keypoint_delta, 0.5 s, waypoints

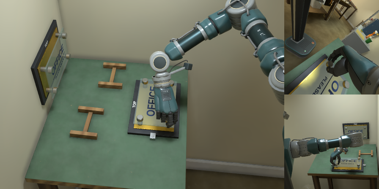R 109 1010 817, 0 100 0, 24 0 -97, 20, tips 15 27 125, 24 62 126, 7 62 125, -10 40 66, -22 39 60. Base. Camera 1919, 1 73 68, 100 -1 0

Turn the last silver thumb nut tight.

R501500501521500478477501521t502522494i499492497m499491496r500500495l502501495 B500500500
